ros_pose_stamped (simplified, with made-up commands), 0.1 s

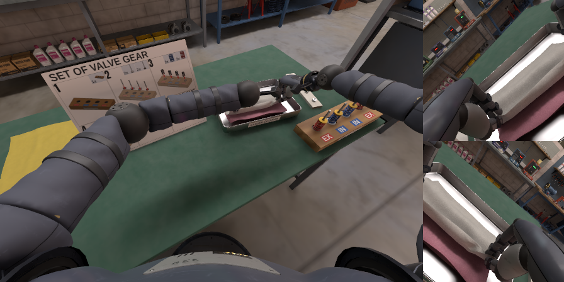R 688 -285 49, 14 7 -99, 88 44 15, 0, tips 15 34 124, 20 49 125, 4 49 125, -12 47 122, -28 49 110. L 630 -90 53, 15 2 -99, -98 -15 -15, 0, tips 15 -34 124, 22 -48 125, 5 -46 125, -12 -47 121, -28 -49 109. Base. Head 0 55. Camera 122 0 539, 57 0 -82, 0 -100 0
right_pose: {position: {x: 0.6881, y: -0.2850, z: 0.0494}, orientation: {x: 0.524, y: 0.848, z: 0.066, w: 0.041}}
right_gripper: {position: 0.0000}
right_thumb: {thumb_x: 0.0150, thumb_y: 0.0344, thumb_z: 0.1235}
right_index: {index_x: 0.0200, index_y: 0.0486, index_z: 0.1250}
right_middle: {middle_x: 0.0042, middle_y: 0.0494, middle_z: 0.1251}
right_ring: {ring_x: -0.0123, ring_y: 0.0470, ring_z: 0.1219}
right_little: {little_x: -0.0276, little_y: 0.0491, little_z: 0.1096}
left_pose: {position: {x: 0.6299, y: -0.0900, z: 0.0529}, orientation: {x: -0.756, y: 0.649, z: -0.052, w: 0.058}}
left_gripper: {position: 0.0000}
left_thumb: {thumb_x: 0.0155, thumb_y: -0.0345, thumb_z: 0.1236}
left_index: {index_x: 0.0219, index_y: -0.0477, index_z: 0.1248}
left_middle: {middle_x: 0.0048, middle_y: -0.0457, middle_z: 0.1252}
left_ring: {ring_x: -0.0125, ring_y: -0.0469, ring_z: 0.1212}
left_little: {little_x: -0.0280, little_y: -0.0486, little_z: 0.1094}
base: {forward: 0.0000, left: 0.0000, turn_left: 0.000}
head: {pan: 0.002, tilt: 0.960}

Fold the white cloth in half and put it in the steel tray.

right_pose: {position: {x: 0.6809, y: -0.2865, z: 0.0440}, orientation: {x: 0.524, y: 0.849, z: 0.052, w: 0.034}}
right_thumb: {thumb_x: 0.0165, thumb_y: 0.0489, thumb_z: 0.1188}
right_index: {index_x: 0.0203, index_y: 0.0384, index_z: 0.1206}
right_middle: {middle_x: 0.0045, middle_y: 0.0455, middle_z: 0.1231}
right_ring: {ring_x: -0.0123, ring_y: 0.0474, ring_z: 0.1218}
right_little: {little_x: -0.0275, little_y: 0.0491, little_z: 0.1096}
left_pose: {position: {x: 0.6215, y: -0.0933, z: 0.0466}, orientation: {x: -0.758, y: 0.650, z: -0.041, w: 0.043}}
left_thumb: {thumb_x: 0.0167, thumb_y: -0.0491, thumb_z: 0.1186}
left_index: {index_x: 0.0199, index_y: -0.0377, index_z: 0.1204}
left_middle: {middle_x: 0.0045, middle_y: -0.0427, middle_z: 0.1226}
left_ring: {ring_x: -0.0125, ring_y: -0.0468, ring_z: 0.1211}
left_little: {little_x: -0.0279, little_y: -0.0486, little_z: 0.1094}
base: {forward: 0.0001, left: 0.0000, turn_left: 0.000}
head: {pan: 0.004, tilt: 0.959}
